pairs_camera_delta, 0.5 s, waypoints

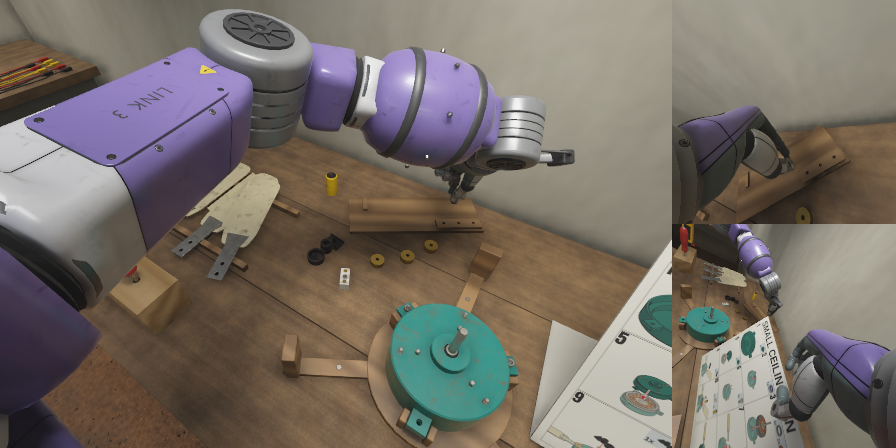R 478 75 161, 0 68 73, -34 -69 64, 16, tips 17 25 106, 17 69 108, 6 44 74, -10 40 66. L 217 -58 594, 0 65 76, 1 76 -65, 0, tips 15 -36 125, 16 -57 126, 7 -44 66, -10 -42 59. Base. Head 32 47. Camera 490, 0 -68 -73

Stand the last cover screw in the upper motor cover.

R: position x=+0 y=+0 z=+0 grip=+1 thumb thumb_x=+0 thumb_y=+0 thumb_z=+0 index index_x=+0 index_y=+0 index_z=+0 middle middle_x=+0 middle_y=+0 middle_z=+0 ring ring_x=+0 ring_y=+0 ring_z=+0 | L: position x=+0 y=-24 z=-26 rotation rx=-0.1 ry=-0.1 rz=+0.0 thumb thumb_x=+1 thumb_y=-6 thumb_z=-2 index index_x=+1 index_y=+6 index_z=-2 middle middle_x=+0 middle_y=+0 middle_z=+1 ring ring_x=+0 ring_y=+1 ring_z=+2 | base forward=+0 left=+0 turn_left=+0.0
